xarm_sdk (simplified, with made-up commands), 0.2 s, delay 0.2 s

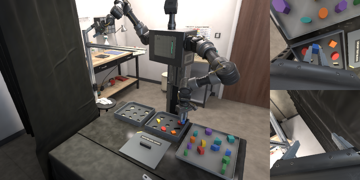R 528 -471 657, 60 -62 -50, 80 44 41, 110. L 328 349 109, 0 0 -100, 96 -29 0, 20. Base. Camera 1201 874 815, -58 -69 -43, -75 66 -4
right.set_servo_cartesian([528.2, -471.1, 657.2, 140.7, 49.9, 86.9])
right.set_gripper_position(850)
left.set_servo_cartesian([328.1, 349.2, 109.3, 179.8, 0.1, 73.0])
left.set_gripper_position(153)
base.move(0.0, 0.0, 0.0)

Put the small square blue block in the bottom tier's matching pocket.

right.set_servo_cartesian([528.1, -471.1, 657.0, 140.7, 49.9, 87.0])
left.set_servo_cartesian([301.8, 249.8, 100.8, 180.1, -0.1, 62.1])
left.set_gripper_position(0)
